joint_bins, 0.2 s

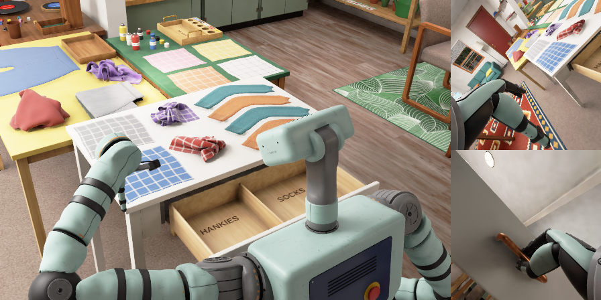R joints -22 31 -21 109 34 53 -44, 360 -280 749, 93 -1 -38, 38 -1 93, 3, tips 12 29 103, 18 46 107, 3 44 103. L joints 68 100 -18 124 127 -106 83, 431 309 1127, 0 0 -100, -100 0 0, 81, tips 13 10 103, 18 -89 104, 3 -89 105. Torso joints 188. Base. Camera -456 596 1853, 69 -47 -55, -55 -84 2

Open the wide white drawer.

128 128 128 128 128 128 128 94 129 116 128 129 142 126 128 138 129 128 128 128 128 128 128 128 255 128 128 128 128 128 128 128 128 128 128 128 128 128
